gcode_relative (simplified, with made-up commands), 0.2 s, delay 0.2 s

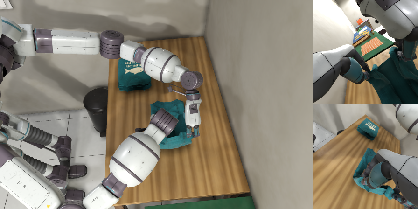R 705 -139 160, -1 -18 -98, 1 98 -18, 0, tips 21 44 154, 29 63 155, 4 58 152. L 856 -140 159, 1 -20 -98, -1 98 -20, 0, tips 22 -47 153, 30 -66 155, 4 -57 152. Base. Camera 684 -688 1181, 2 58 -81, 100 -9 -3

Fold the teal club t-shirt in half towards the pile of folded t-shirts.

T1 G91 G1 X-1.0 Y26.4 Z3.4 A-2.4 B0.1 C0.0 S0.3
T2 G91 G1 X0.3 Y28.1 Z3.7 A-2.1 B-0.3 C0.1 S0.0
